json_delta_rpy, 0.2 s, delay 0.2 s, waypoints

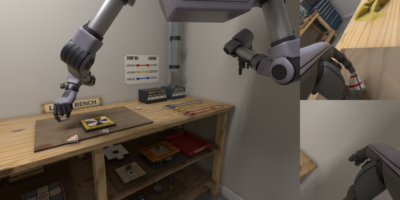R 329 -401 293, 20 -20 -96, 64 -71 28, 96, tips 15 -12 123, 26 105 124, 5 106 125, -16 106 122, -40 102 103. L 209 595 69, -2 1 -100, 96 -27 -2, 22, tips 15 -19 125, 22 -69 126, 5 -43 65, -12 -41 57, -27 -39 53. Base. Camera -583 233 338, 97 -8 -23, -9 -100 0

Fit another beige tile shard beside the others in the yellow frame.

{"right": {"position": {"x": 0.3, "y": 0.6, "z": -0.1}, "rotation": {"roll": 0.3, "pitch": 0.2, "yaw": 0.1}}, "left": {"position": {"x": 22.4, "y": -76.2, "z": -1.2}, "rotation": {"roll": 0.1, "pitch": 0.1, "yaw": -18.0}, "grip": 0.07, "thumb": {"thumb_x": 1.7, "thumb_y": -13.4, "thumb_z": -2.1}, "index": {"index_x": -1.0, "index_y": 11.9, "index_z": -2.9}, "middle": {"middle_x": 0.0, "middle_y": -1.0, "middle_z": -1.7}, "ring": {"ring_x": 0.0, "ring_y": -0.9, "ring_z": -1.8}, "little": {"little_x": 0.0, "little_y": -0.9, "little_z": -1.8}}, "base": {"forward": -0.1, "left": 0.3, "turn_left": 0.0}}
